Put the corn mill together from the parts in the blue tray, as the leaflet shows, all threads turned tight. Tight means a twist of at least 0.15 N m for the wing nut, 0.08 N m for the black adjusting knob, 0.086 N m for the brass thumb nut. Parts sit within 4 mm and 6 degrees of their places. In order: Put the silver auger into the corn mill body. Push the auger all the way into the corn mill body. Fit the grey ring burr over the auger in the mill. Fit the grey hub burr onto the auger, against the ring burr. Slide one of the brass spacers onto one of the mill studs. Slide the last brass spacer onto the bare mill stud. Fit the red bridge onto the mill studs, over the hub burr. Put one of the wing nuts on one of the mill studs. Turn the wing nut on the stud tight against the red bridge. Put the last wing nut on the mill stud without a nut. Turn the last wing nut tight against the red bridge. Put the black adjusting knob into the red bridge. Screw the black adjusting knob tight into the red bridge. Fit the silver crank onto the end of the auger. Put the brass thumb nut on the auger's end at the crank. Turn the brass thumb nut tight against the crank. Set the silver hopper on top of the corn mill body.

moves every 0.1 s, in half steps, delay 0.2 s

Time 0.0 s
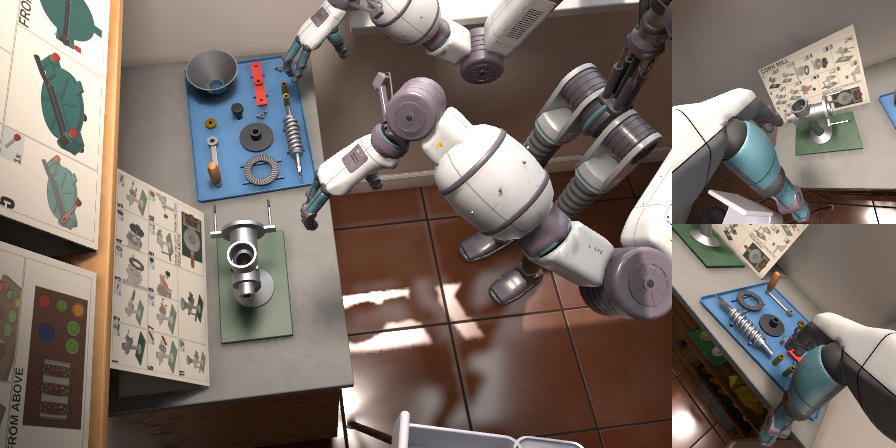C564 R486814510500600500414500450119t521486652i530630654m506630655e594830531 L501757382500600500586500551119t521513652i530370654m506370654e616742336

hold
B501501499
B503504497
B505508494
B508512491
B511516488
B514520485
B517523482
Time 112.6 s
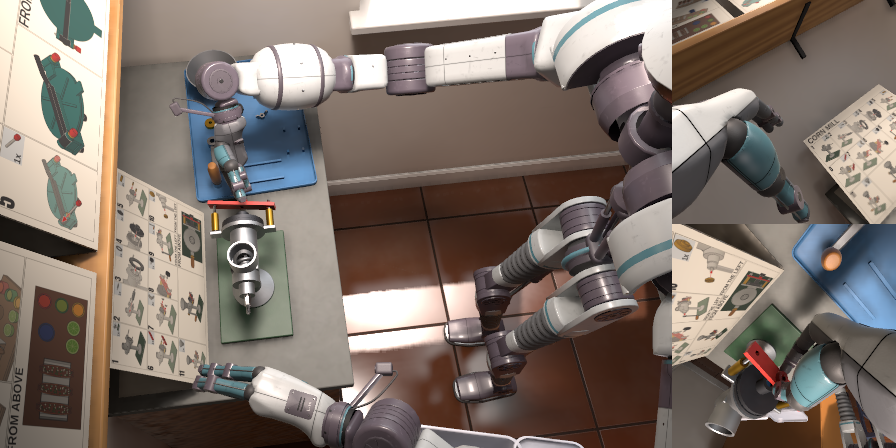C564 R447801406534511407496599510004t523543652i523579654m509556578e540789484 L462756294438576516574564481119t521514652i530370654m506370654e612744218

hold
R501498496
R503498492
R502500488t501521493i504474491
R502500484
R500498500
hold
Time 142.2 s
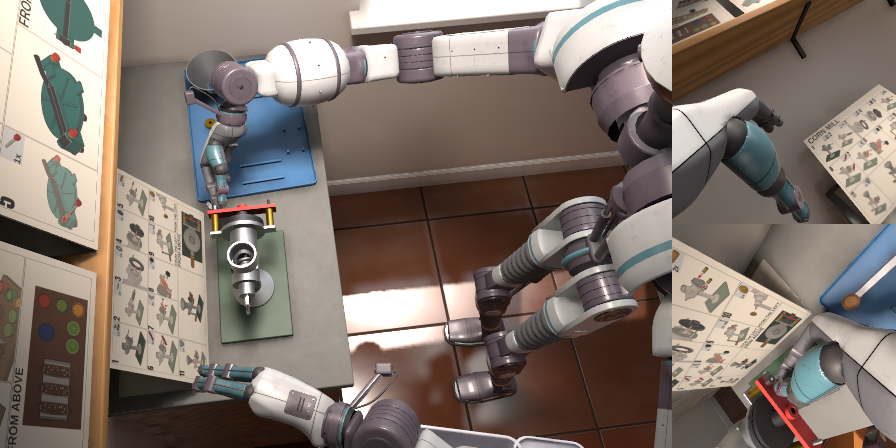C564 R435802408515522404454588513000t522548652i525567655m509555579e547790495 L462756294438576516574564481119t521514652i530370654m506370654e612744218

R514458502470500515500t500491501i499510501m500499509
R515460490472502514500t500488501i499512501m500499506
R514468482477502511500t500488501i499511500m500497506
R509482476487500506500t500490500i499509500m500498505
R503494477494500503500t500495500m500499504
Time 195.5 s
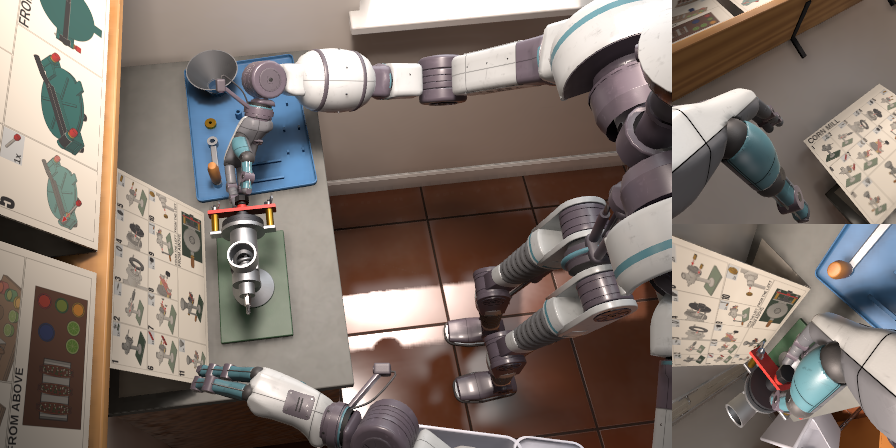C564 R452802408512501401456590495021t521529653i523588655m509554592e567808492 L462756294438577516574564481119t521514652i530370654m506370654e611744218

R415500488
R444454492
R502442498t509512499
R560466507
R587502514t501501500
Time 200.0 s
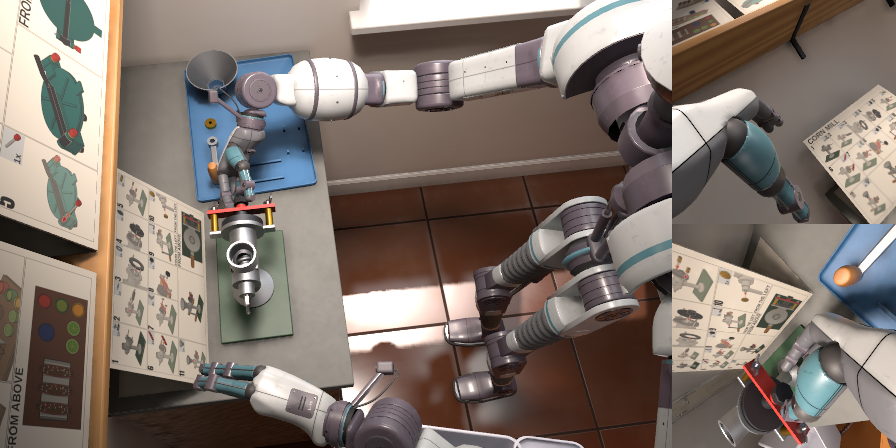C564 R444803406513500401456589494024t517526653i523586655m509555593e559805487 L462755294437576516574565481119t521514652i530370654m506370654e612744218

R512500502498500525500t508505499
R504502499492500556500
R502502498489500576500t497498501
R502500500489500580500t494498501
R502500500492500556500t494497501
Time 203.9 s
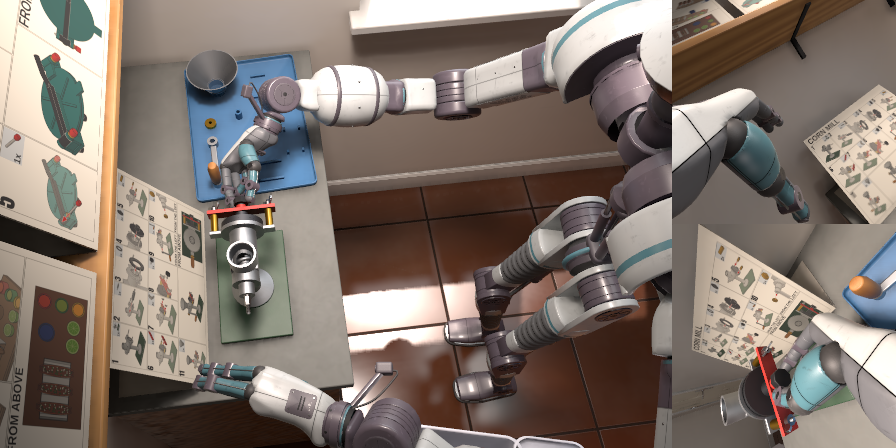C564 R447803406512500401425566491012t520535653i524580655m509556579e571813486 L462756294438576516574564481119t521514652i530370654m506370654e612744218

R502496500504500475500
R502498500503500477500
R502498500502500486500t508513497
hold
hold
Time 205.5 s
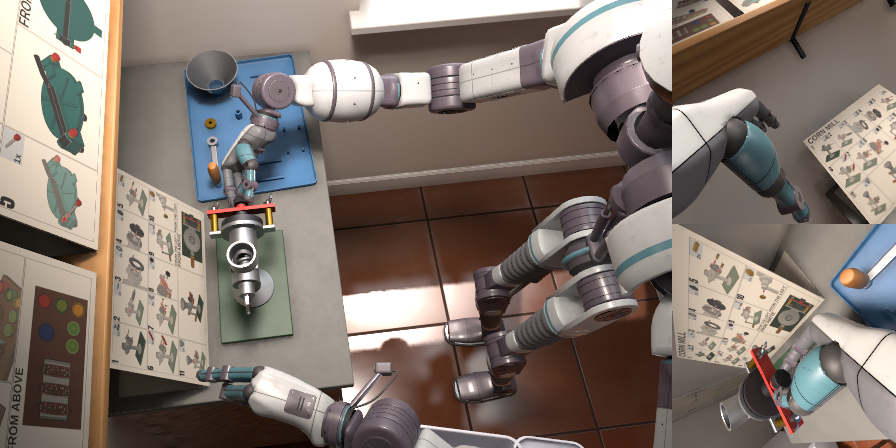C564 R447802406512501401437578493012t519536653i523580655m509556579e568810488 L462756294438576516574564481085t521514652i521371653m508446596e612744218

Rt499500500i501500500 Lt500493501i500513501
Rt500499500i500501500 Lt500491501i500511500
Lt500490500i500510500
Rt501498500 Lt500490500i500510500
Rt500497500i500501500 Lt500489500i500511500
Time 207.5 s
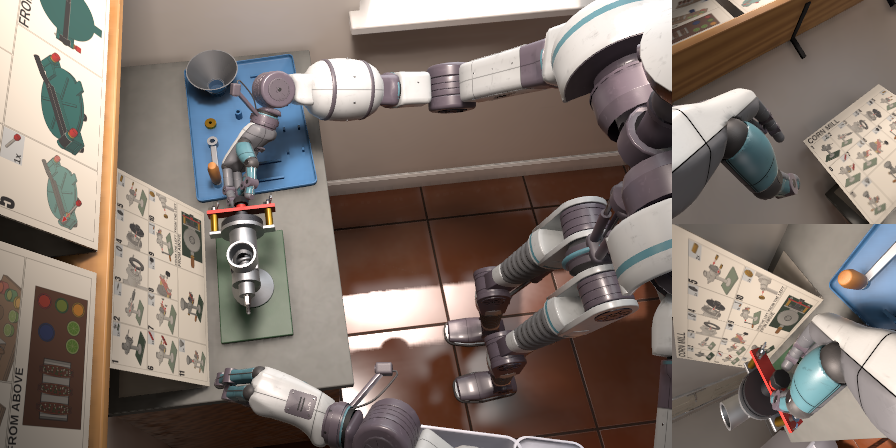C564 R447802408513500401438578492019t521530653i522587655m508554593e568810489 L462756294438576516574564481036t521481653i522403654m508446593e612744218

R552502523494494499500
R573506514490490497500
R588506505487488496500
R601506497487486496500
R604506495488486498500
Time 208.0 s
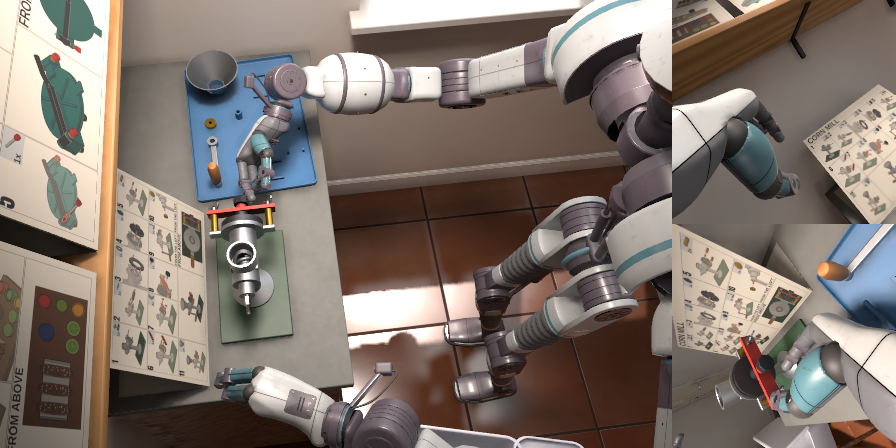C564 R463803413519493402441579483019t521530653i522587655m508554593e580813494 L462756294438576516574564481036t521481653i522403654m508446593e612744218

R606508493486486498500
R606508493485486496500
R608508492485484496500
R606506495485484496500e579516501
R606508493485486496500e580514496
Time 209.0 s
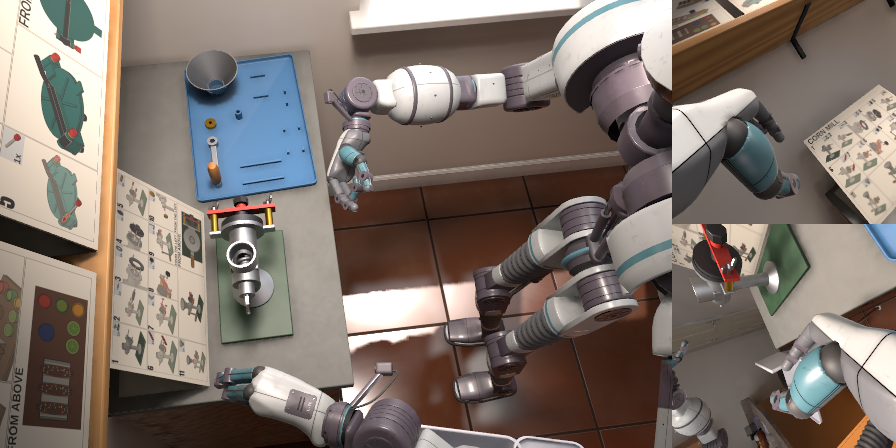C564 R517805410538470413452575454019t521530653i522587655m508554593e623820497 L462756294438576516574565481036t521481653i522403654m508446593e612744218

R597516484485484496500
R585524475485484496500
R569538462486486498500e540512468
R553548450488486498500e524520458
R537560438487486496500e505526449
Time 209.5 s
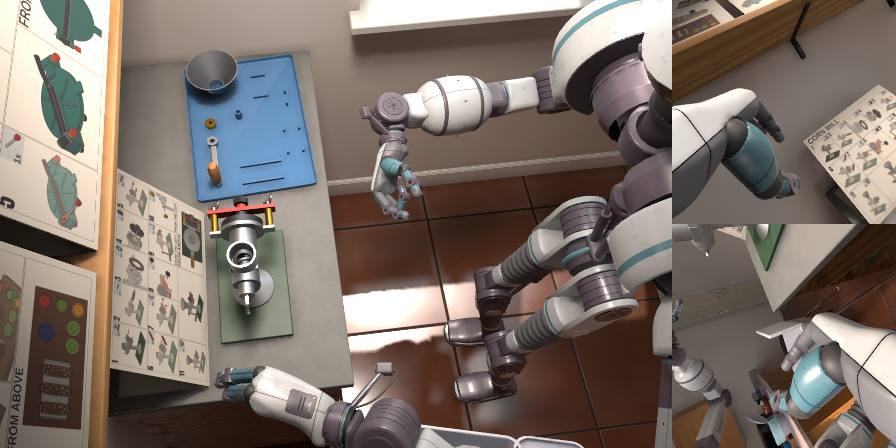C564 R544810405548458423462568438019t521530653i522587655m508554593e640820494 L462756294438576516574564481036t521481653i522403654m508446593e612744218

R524570430487486496500e490528443
R517576423488486498500
R515578421488486498500
R517578421490488497500
R517576421490488497500
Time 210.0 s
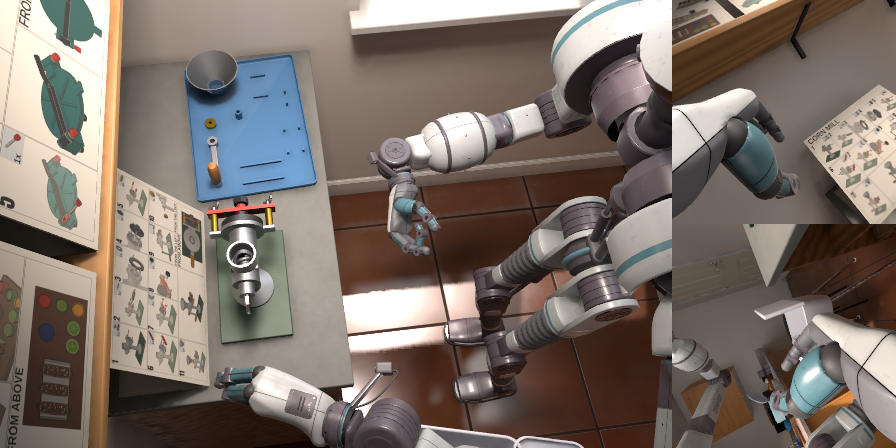C564 R551828387556447436472561425019t521530653i522587655m508554593e637828479 L462756294438576516574564481036t521481653i522403654m508446593e612744218

R517576421490488497500
R517578421490488497500
R517578421490488497500e446514449
R515576421490486497500e430510464
R515574423490488497500e416504476
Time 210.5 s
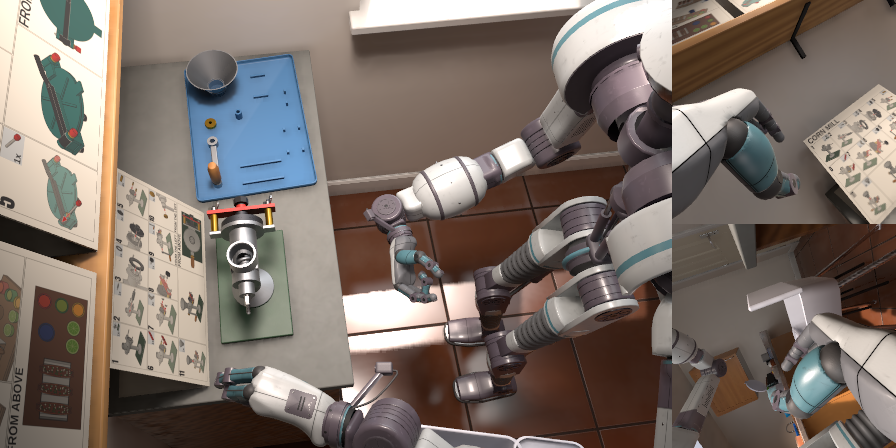C564 R555846369560439448482553417019t521530653i522587655m508554593e627833462 L462756294438577516574564481036t521481653i522403654m508446593e611744218

R516574427490488497500e416502468
R511564438492490499500e433502453
R511554448494492499500
R510538460498494500500
R504522475498496502500
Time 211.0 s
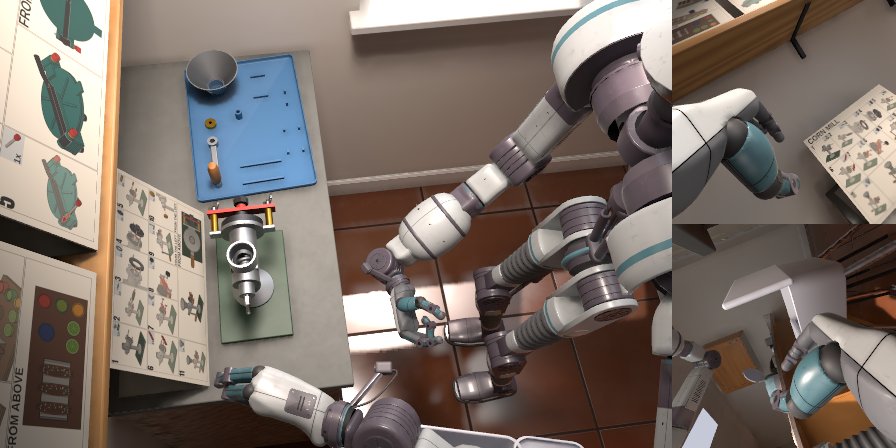C564 R559865350563432463494543410019t521530653i522587655m508554593e609835450 L462756294438577516574564481036t521481653i522403654m508446593e611744218

R502510488
R501504496
hold
hold
hold
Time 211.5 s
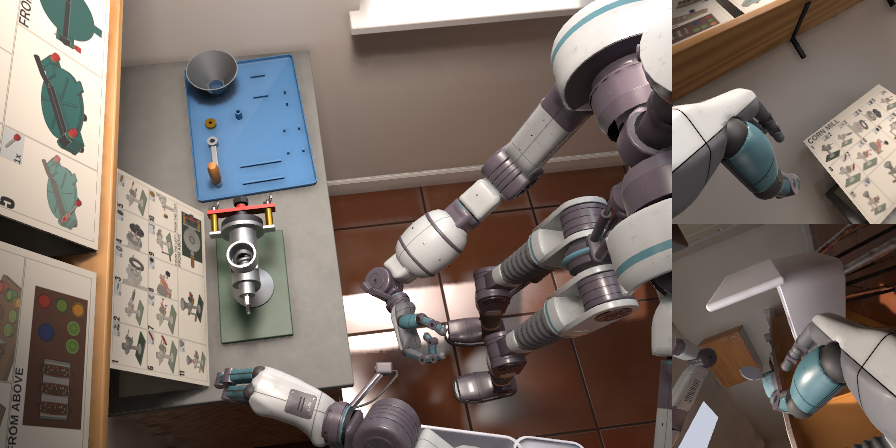C564 R560868346564432465495542409019t521530653i522587655m508554593e606835445 L462756294438576516574564481036t521481653i522403654m508446593e612744218

hold
hold
R498502502
hold
hold
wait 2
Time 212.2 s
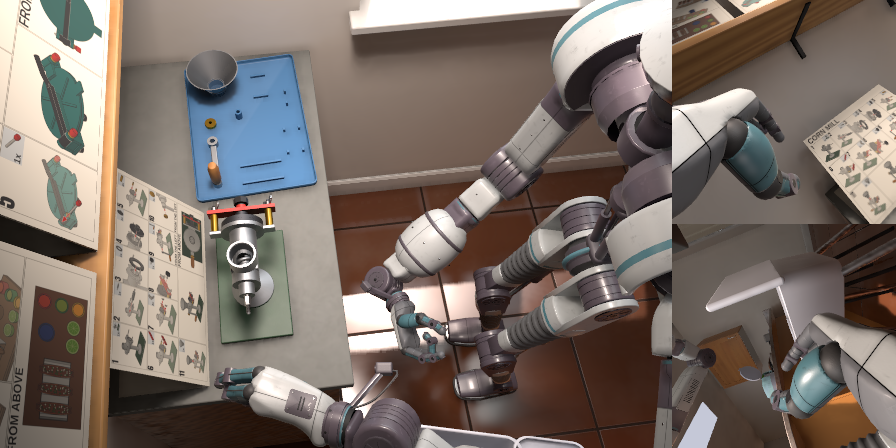C564 R560869347564432465495542410019t521530653i522587655m508554593e605834445 L462756294438576516574564481036t521481653i522403654m508446593e612744218

B500497497
B501493492
B502488487
B502484483
R498500502 B502480479
B503477475
B503474471
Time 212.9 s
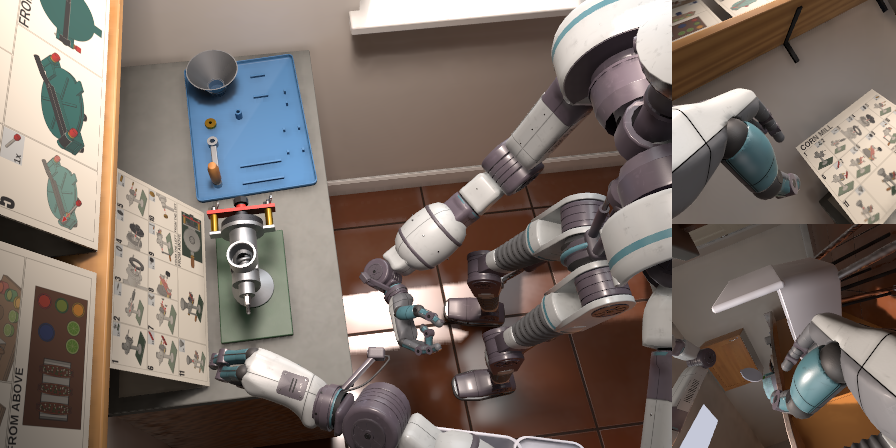C564 R556869356562432461491542410019t521530653i522587655m508554593e607834453 L457756309438576519573564477036t521481653i522403654m508446593e602744226

B503471467
B503468464
B504465462
B504463460
B504462459
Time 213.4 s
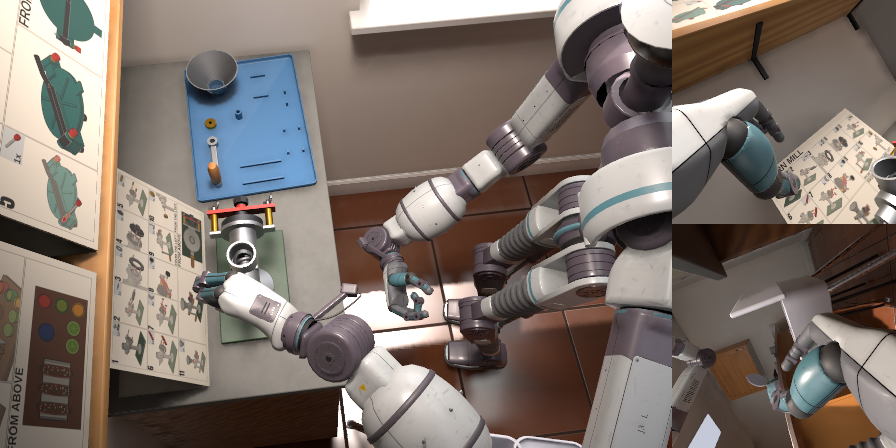C564 R551869381557432454480543412019t521530653i522587655m508554593e613834470 L446756346441576527570564468036t521481653i522403654m508446593e580744245

B504461457
B504461456
B504460456
B504460457
B504461458
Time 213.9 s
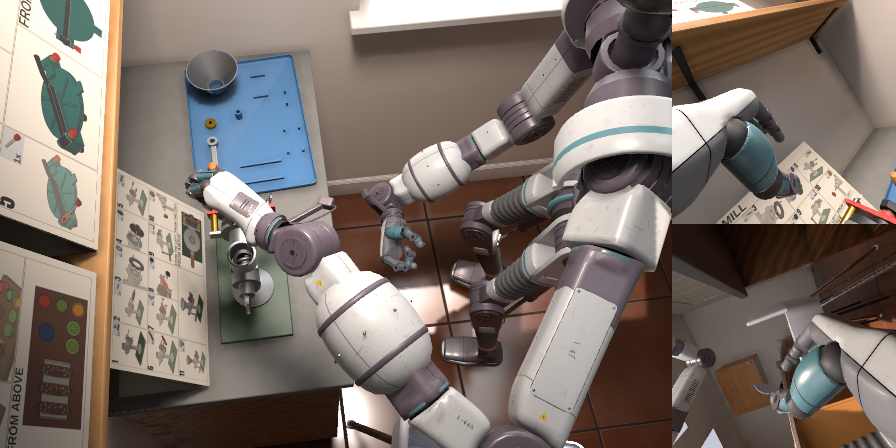C564 R548869410550432446467543416019t521530653i522587655m508554593e623834492 L439756390446577534565564459036t521481653i522403654m508446593e555744275

B503463459
B503465461
B503467463
B504469466
B503471469
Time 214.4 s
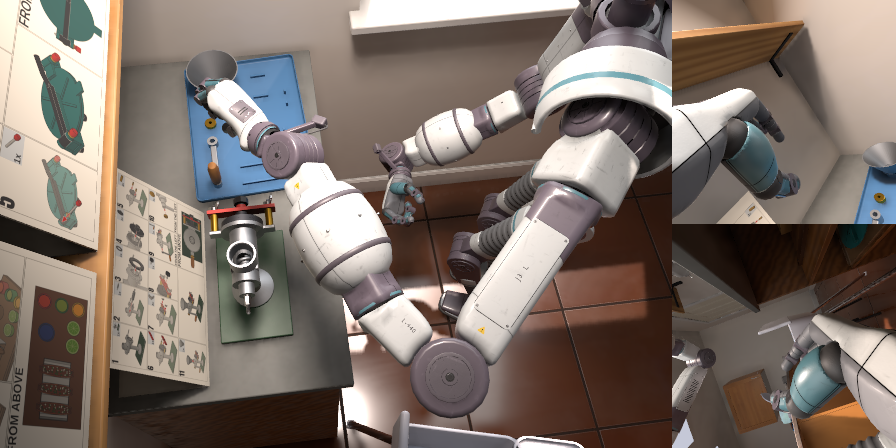C564 R549869441541432440455542421019t521530653i522587655m508554593e636834511 L439756438451577542558564450036t521481653i522403654m508446593e537744306

B503475472
B502479476
B502483480
B502486485
B502490490
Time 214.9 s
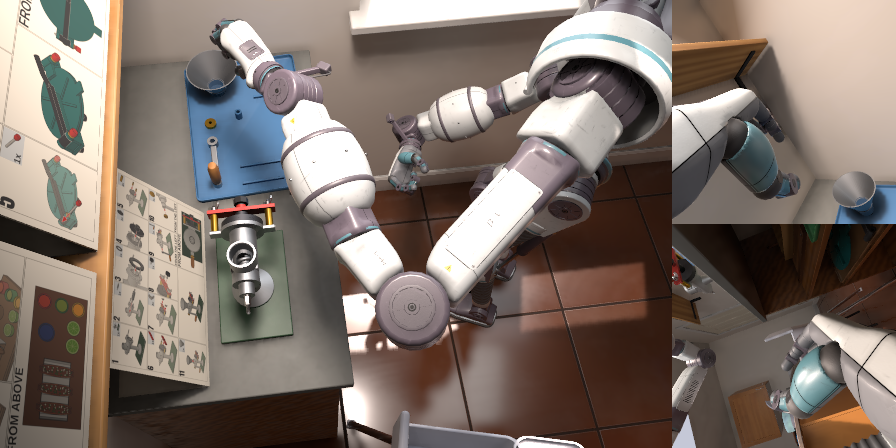C564 R553869463535432436447542426019t521530653i522587655m508554593e645834522 L443756471456577547552564444036t521481653i522403654m508446593e527744328

B501494494
hold
hold
hold
hold
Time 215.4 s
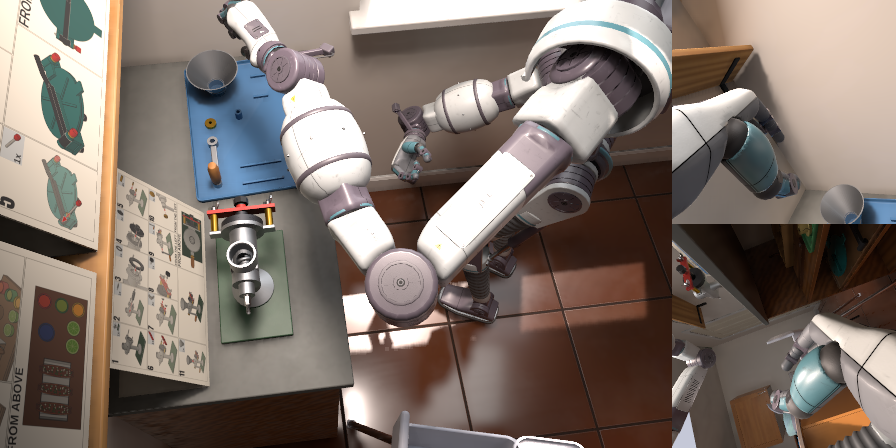C564 R554869468533432435445542428019t521530653i522587655m508554593e647834524 L444756479457577548551564443036t521481653i522403654m508446593e525744333

hold
hold
hold
hold
L498510498500498502500
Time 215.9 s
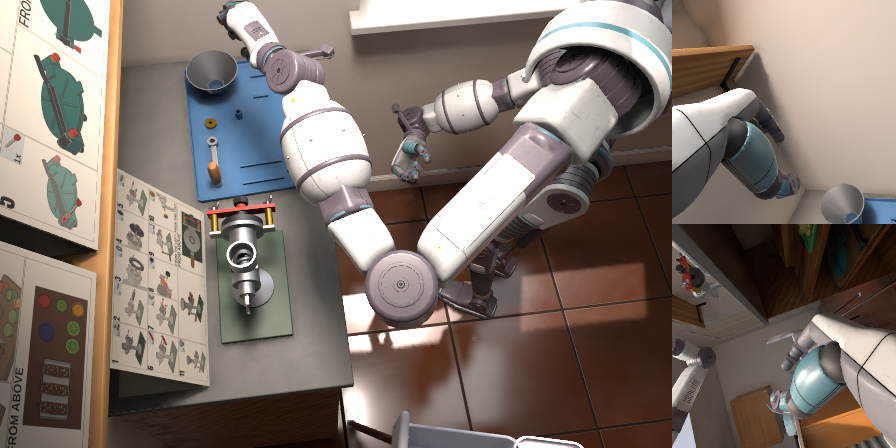C564 R554869468533432435445542428019t521530653i522587655m508554593e647834524 L444756479457576548551564443036t521481653i522403654m508446593e526744333

L495522497501494504500
L491540495501488506500
L487552494501482510500
L485566492504476512500
L485574492504472514500
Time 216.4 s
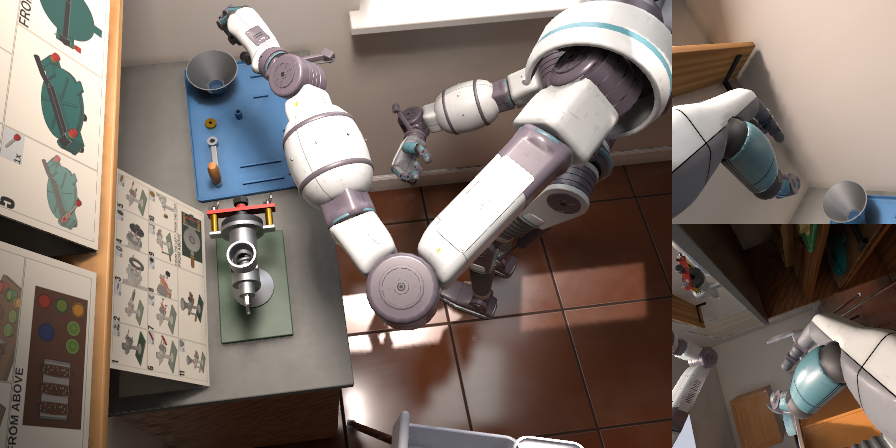C564 R554869468533432435445542428019t521530653i522587655m508554593e647834524 L443761478452575546552566446036t521481653i522403654m508446593e528752334

L485574492506468515500
L485568494508464515500e546634552
L487562494508464515500
L487556496508464515500
L487556496510464511500
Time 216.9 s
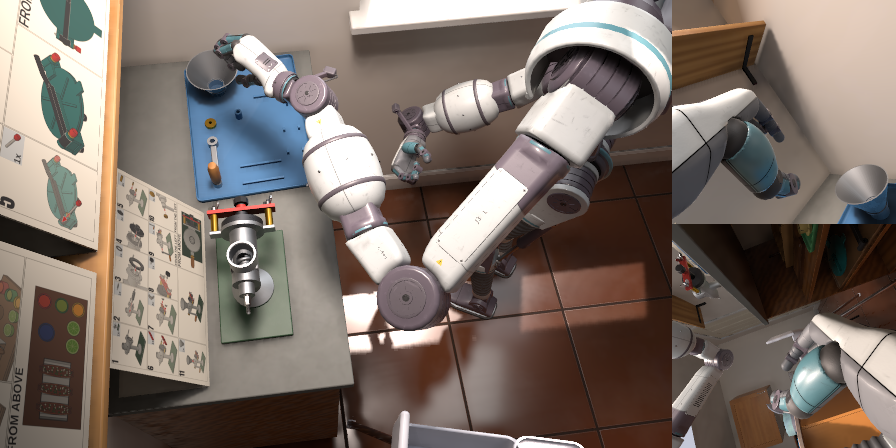C564 R554869468533432435445542428019t521530653i522587655m508554593e647835524 L437780475431565533556576467036t521481653i522403654m508446593e538783344

L487554496511464506500
L487552496512466502500e544588580
L488550498514466498500e536574580
L485548496515466494500
L485546496515468490500
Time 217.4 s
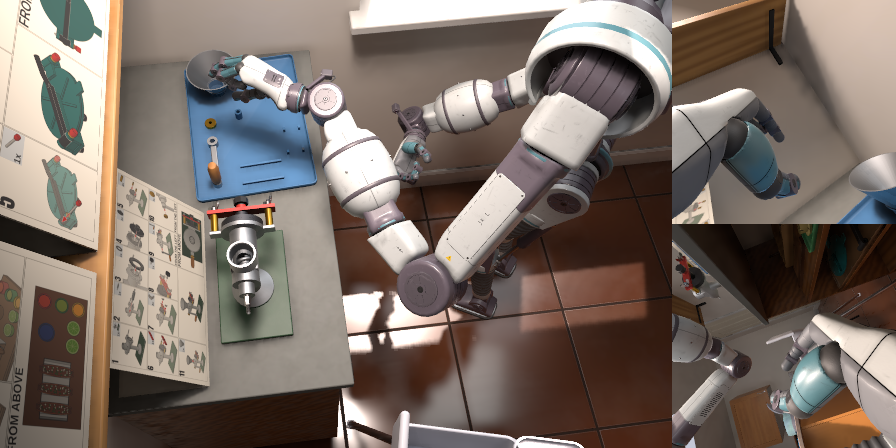C564 R554869468533432435445542428019t521530653i522587655m508554593e648835524 L434794473422560517559580492036t521481653i522403654m508446593e550808364

L485546496516470486500
L486542498516470484500
L486538498513472480500
L486534498511476476500e493514562
L485528496508480473500
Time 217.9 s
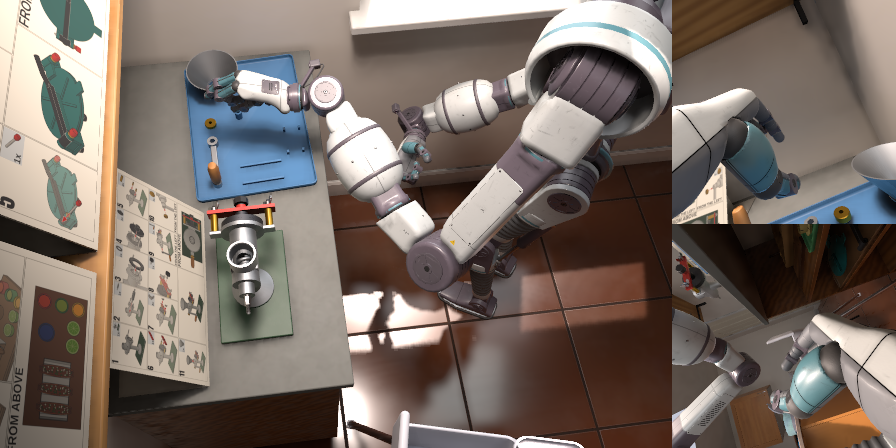C564 R554869468533432435445542428019t521530653i522587655m508554593e648835524 L430805472426567507567572518036t521481653i522403654m508446593e555819383

L485526496508482469500
L487526496507484467500
L488522498507486467500
L485520496505488465500
L485520496505488463500
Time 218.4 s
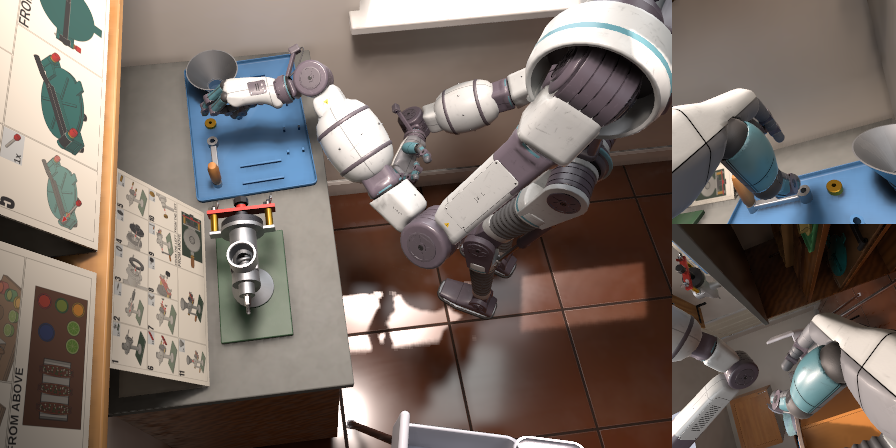C564 R554869468533432435445542428019t521530653i522587655m508554593e647834524 L427814470448585503580548536036t521481653i522403654m508446593e551820397

L483518496503488465500
L483516494501488465500
L481516493499490464500e452474543
L481514493499490464500e451470539
L478518491499492468500
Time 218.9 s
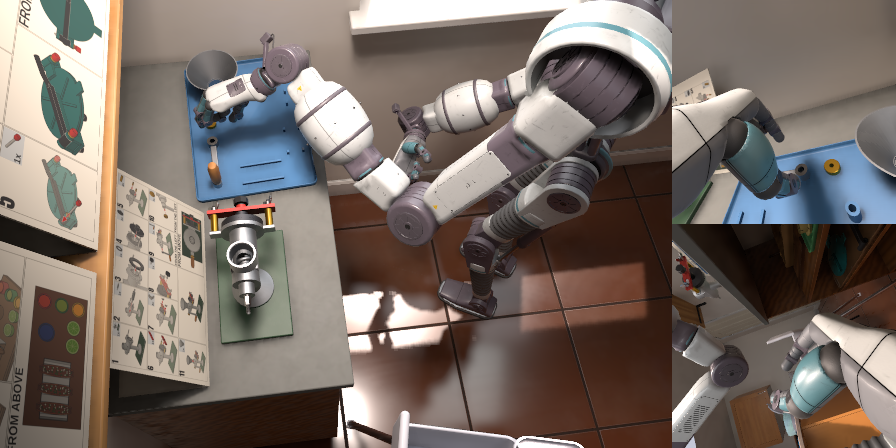C564 R554869468533432435445542428019t521530653i522587655m508554593e647834524 L424820469477597501587520546036t521481653i522403654m508446593e541816410

L476520491500494474500
L478522491499494482500
L480520491500496488500
L487516492499498494500
L489512494
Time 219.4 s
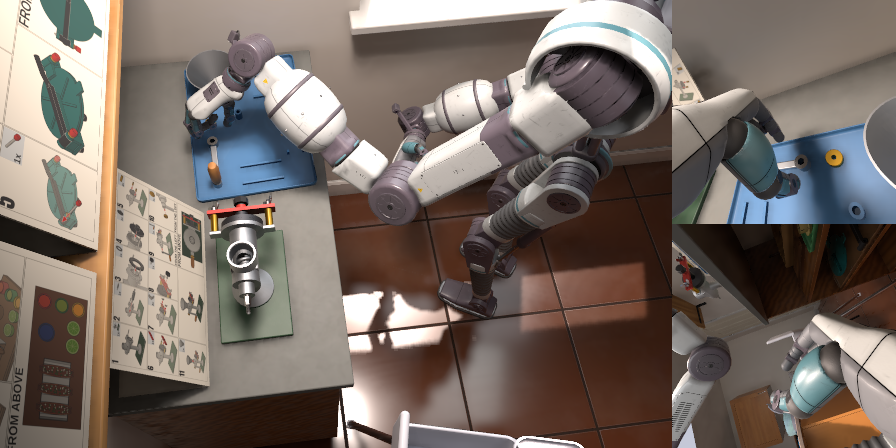C564 R554869468533432435445542428019t521530653i522587655m508554593e647834524 L420825467498600500586502551036t521481653i522403654m508446593e533810417

L493506497500500500500
L498502498
hold
hold
L500506502500498500500t500498500i500501500
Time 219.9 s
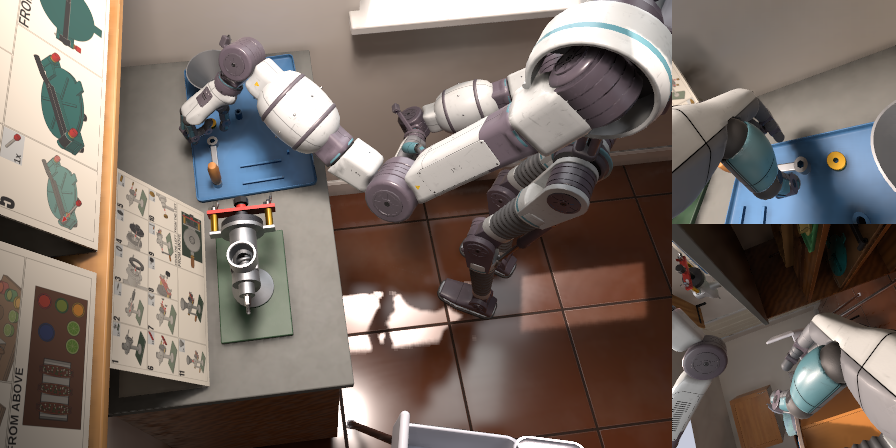C564 R554869468533432435445542428019t521530653i522587655m508554593e647834524 L418827465500600500586500551036t521481653i522403654m508446593e532809417

L500512502500496500500t500495500i500504500
L501522504500496500500
L501530504500494500500t500496500i500504500
L502534502500494500500t500496500i500504500
L500532502i500504500
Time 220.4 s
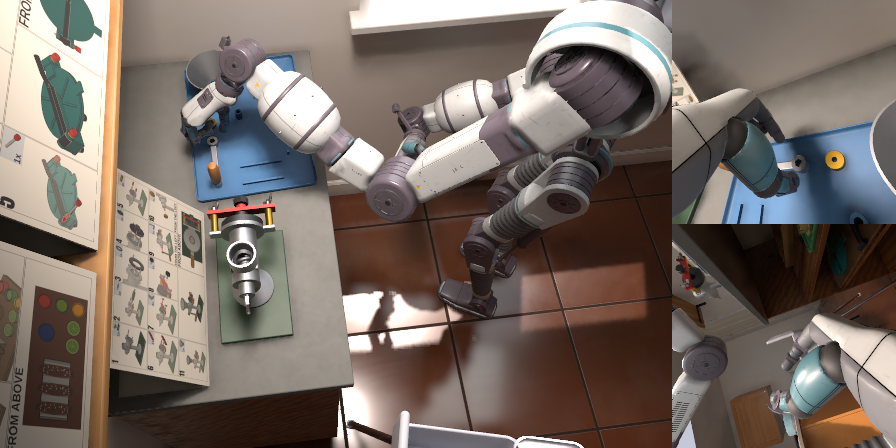C564 R554869468533432435445542428019t521530653i522587655m508554593e647834524 L418831466500600500584500554030t521477653i522406654m508446592e533810418

L500530502t500497500i500504500
L500524502t500496500i500504500
L500518500i500504500
L500512500t500496500i500504500
Lt500496500i500504500
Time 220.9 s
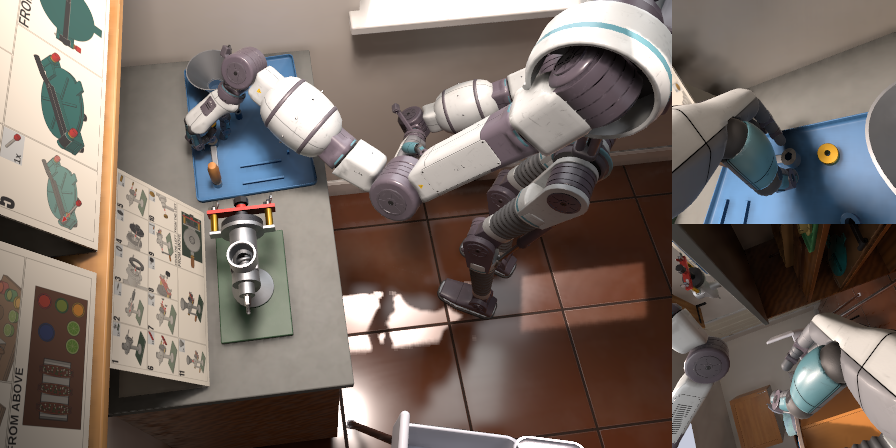C564 R554869468533432435445542428019t521530653i522587655m508554593e647834524 L419838466500600500583500555023t521472653i522411654m508446592e535812419

Lt500496500i500504500
Lt500496500i500504500
Lt500496500i500504500
Lt500496500i500504500
Lt500496500i501505500
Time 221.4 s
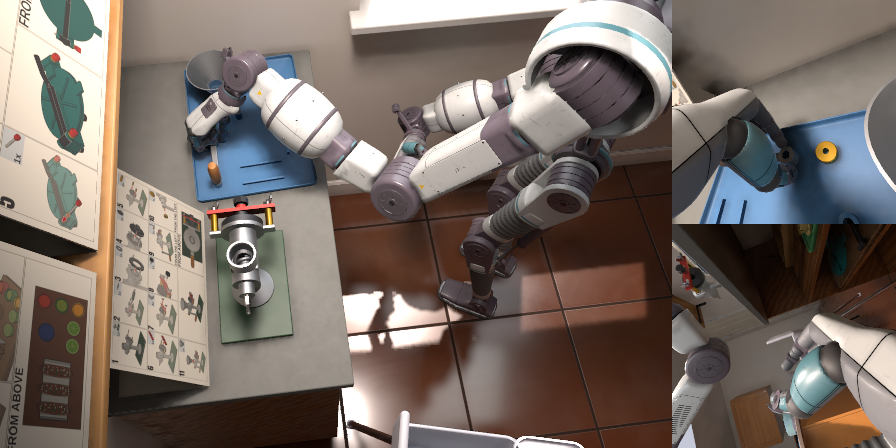C564 R554869468533432435445542428019t521530653i522587655m508554593e647834524 L419839466500600500583500555014t521466653i523417655m508446592e535812419

Lt500501500i501505500
Li501505500
Lt501490498i501508498m501500499
Lt502479494i502515495m501500496
Lt502478494i502515495
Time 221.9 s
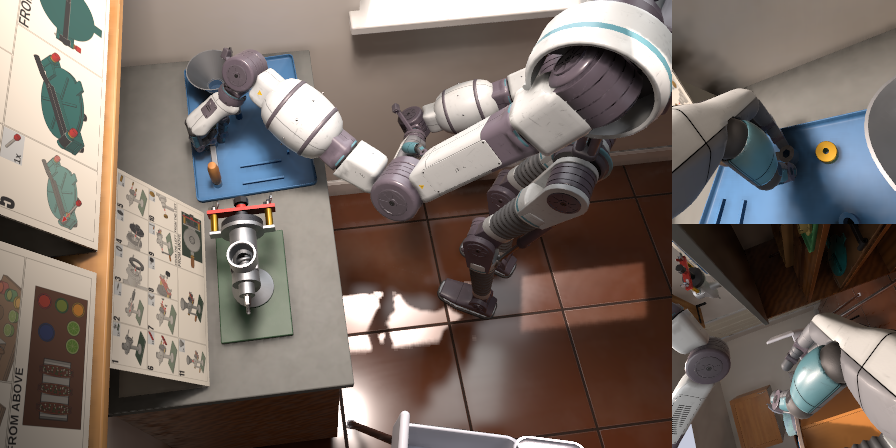C564 R554869468533432435445542428019t521530653i522587655m508554593e647834524 L419839466500600500583500555009t522465653i524423655m508446592e535812419

Lt502479494i503517494m500500496
Li503518494m500500496
Lt502479493i503519493m500500496
L500496498502498502500t502476492i503522492m500500496
L500492498507498503500m500500496
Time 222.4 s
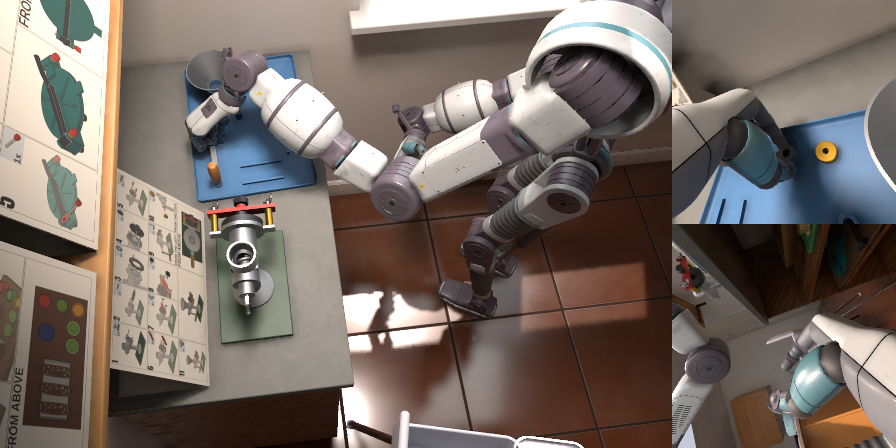C564 R554869468533432435445542428019t521530653i522587655m508554593e647834524 L419839466500600500583500555007t522462653i524423655m509446586e535812419

L501484496515500504500t502475492i504523492m500500496
L501478496521500503500m500500497
L501470494527500506500t503474491i504524491m500499497
L501466494531500508500e523516476
L503466492534498509500i504525490m500499499
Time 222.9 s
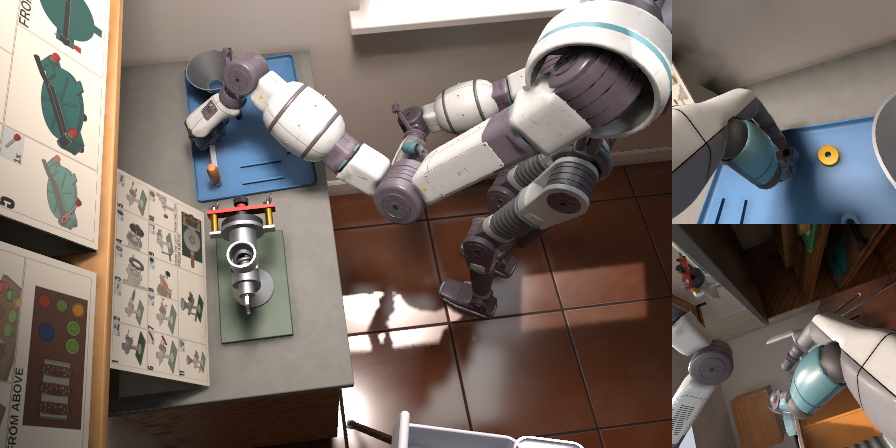C564 R554869468533432435445542428019t521530653i522587655m508554593e647834524 L418834466496599515583495555006t521461653i523423655m509445580e538814417

L503462492536496511500
L503464493536492511500
L503468493534490511500
L503472495534488511500
L503474495534486511500
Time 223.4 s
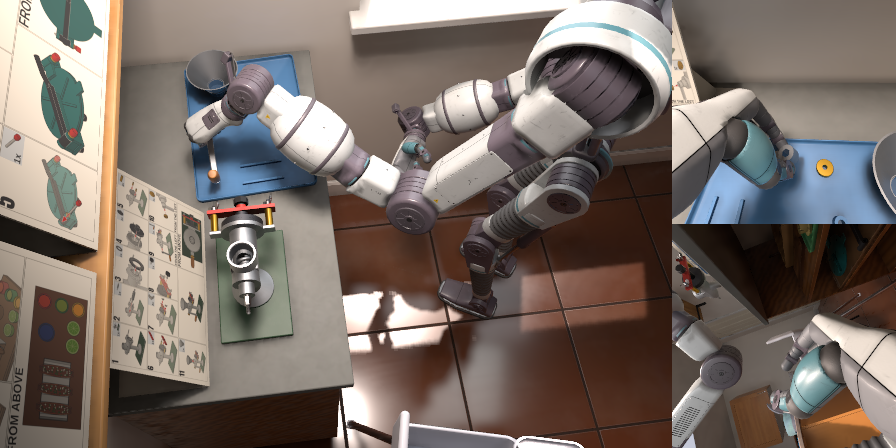C564 R554869468533432435445542428019t521530653i522587655m508554593e647835524 L419825465487590541582486556007t520461653i523423654m509445579e546819414

L505476495532484512500e540520510
L505478495530482514500e537518493
L506482497528480514500e535516479
L506486497526480514500t506474491i504525491e535516475
L506486499526478514500e535516477
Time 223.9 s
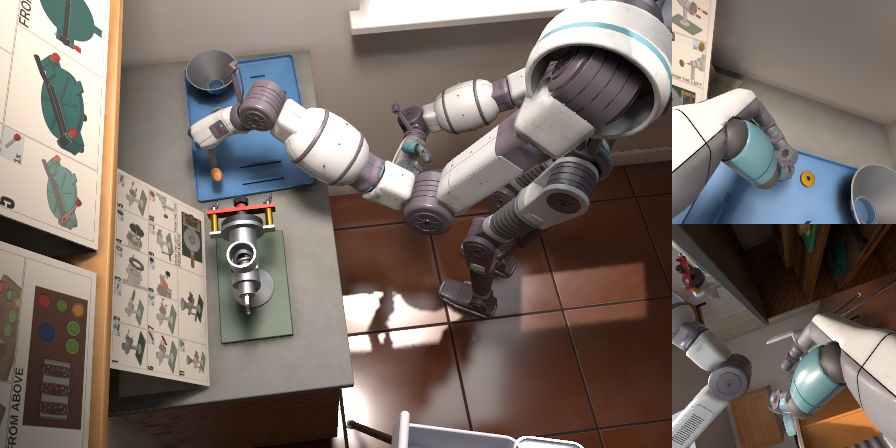C564 R554869468533432435445542428019t521530653i522587655m508554593e647834524 L419818465468571564575477563007t519461653i524423654m509445579e556824413

L506488499527476516500e536516481
L506488501525476517500e536514487
L507490503523476517500e538512495
L507492503523474517500e536512501
L507498503521474517500t507474491e537514507
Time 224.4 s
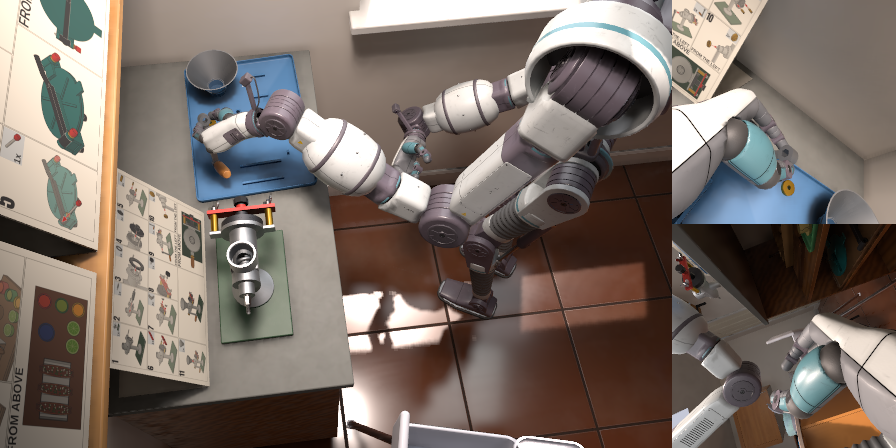C564 R554868468533432435445542428019t521530653i522587655m508554593e647834524 L420813465446549568564472571007t520461653i523423655m509445579e565828409

L506492501519474517500e532512512
L505482503517476518500e524508515
L506470501512482514500e517506520
L512462496509490509500e514506516
L524452486505502505500e512504486
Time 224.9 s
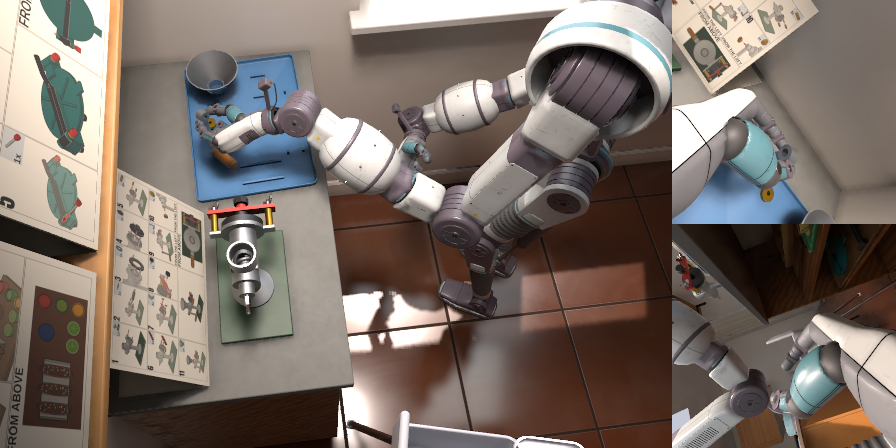C564 R554869468533432435445542428019t521530653i522587655m508554593e647834524 L420809465426529561553468579007t522461653i523422655m509445579e572831412

L535448475501512504500e508498446
L547452461496522503500e510494404
L558458453496528501500e511484369
L567468448494534499500
L571470447494538499500
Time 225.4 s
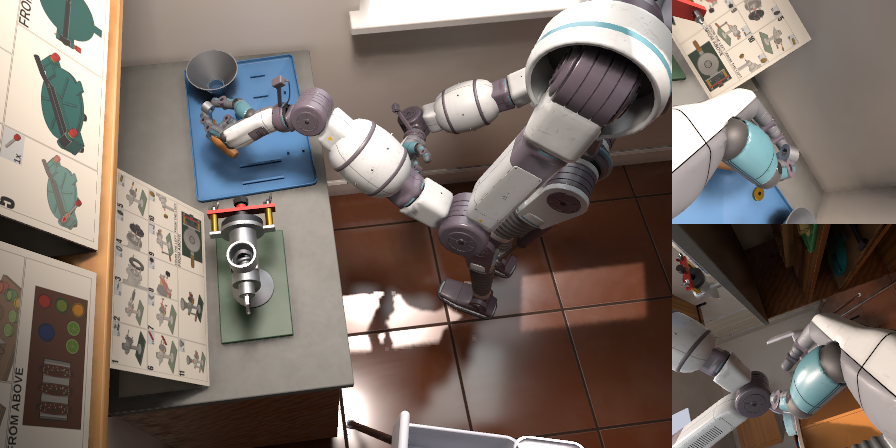C564 R554869468533432435445542428019t521530653i522587655m508554593e647834524 L431797458433526569562469572007t522461653i523422655m509445579e576830396

L573472445492542497500
L575474447492542497500e522426321
L575472445494538499500e528414330
L575474443496534499500
L572476437495530497500
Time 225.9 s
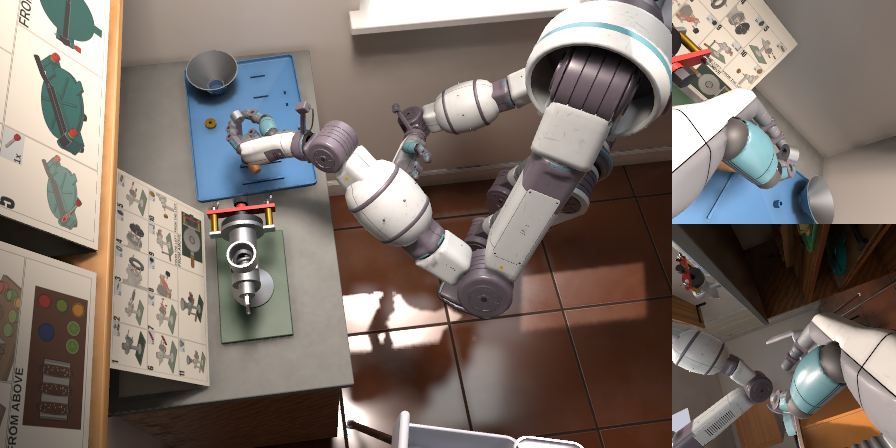C564 R554869468533432435445542428019t521530653i522587655m508554593e647834524 L451791445459532586582472550007t523461653i523422655m509445579e582815354

L569482431495526497500
L564486424498520498500
L561492416499516496500
L555496409499512496500t503475491
L553500403499510496500e586422435
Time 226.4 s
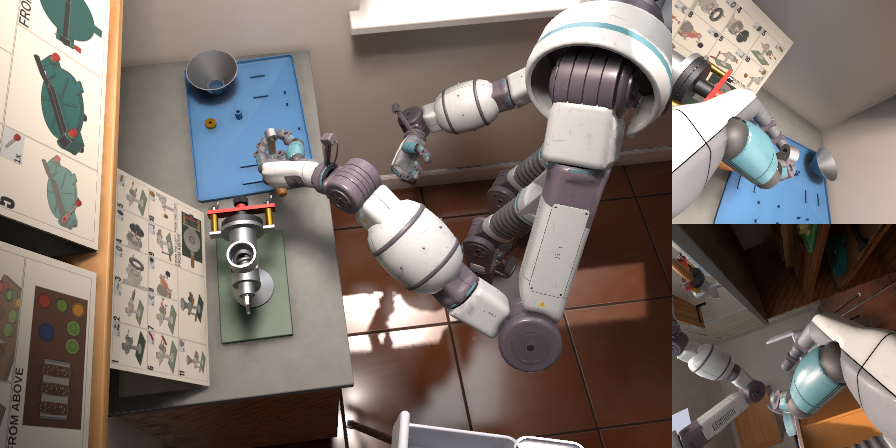C564 R554869468533432435445542428019t521530653i522587655m508554593e647834524 L467787430476534591590472534007t523461653i523422655m509445579e598794326

L546502402501510496500e581424446
L542504401501508496500e575434461
L534504400502506498500
L525510397501506496500
L515506395502506498500
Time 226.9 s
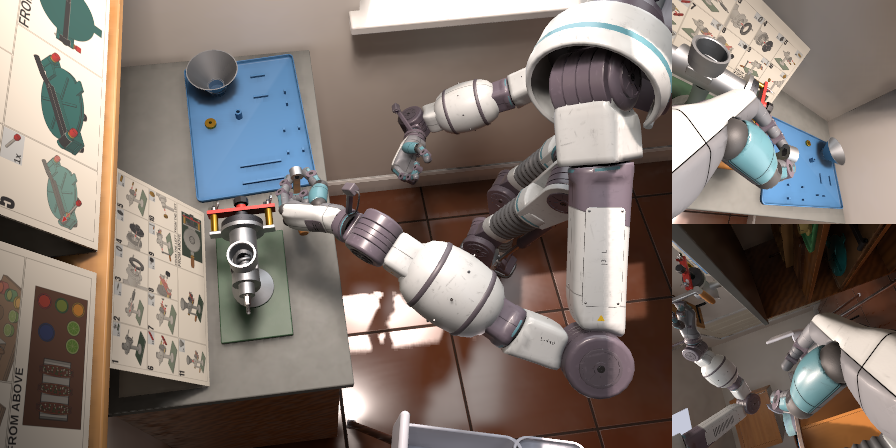C564 R554869468533432435445542428019t521530653i522587655m508554593e648835524 L480788405485535593591468527007t522460653i523422655m509445579e619777314

L509510394501506496500
L505514392
L505514392501504496500
L505512392
L501512395501502496500
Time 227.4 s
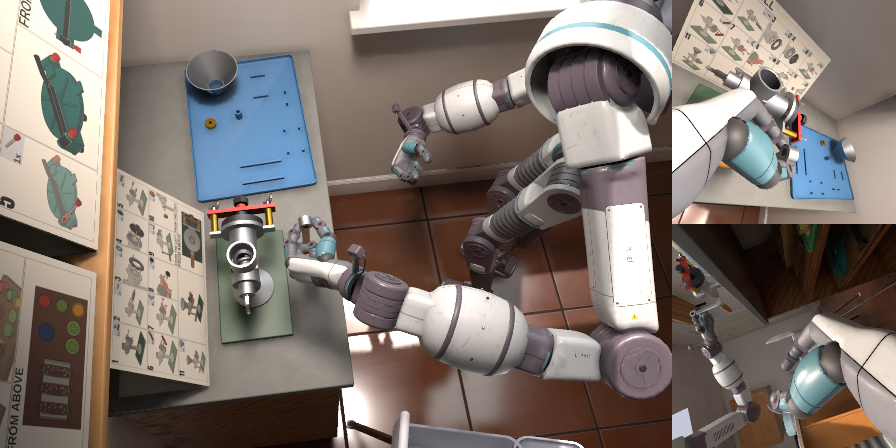C564 R554869468533432435445542428019t521530653i522587655m508554593e648835524 L484791377489534594591465523006t522460653i523422655m509445579e628776315

L493514396503502495500e490500497
L485516399e471496492
L472518405502502498500e458496490
L461518411501502496500
L445522417501502496500
